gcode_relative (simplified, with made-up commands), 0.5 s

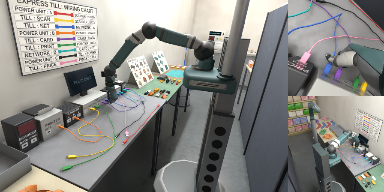R 650 68 839, 57 -19 -80, -76 25 -60, 0, tips 54 53 113, 20 46 120, 5 37 70. Base. Camera 107 1126 1343, 24 -90 -36, -96 -28 5

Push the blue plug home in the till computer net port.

G91 G1 X4.7 Y-0.7 Z0.3
M100 (index) -1.0 -5.8 -2.9
M100 (base) -0.2 0.0 0.0
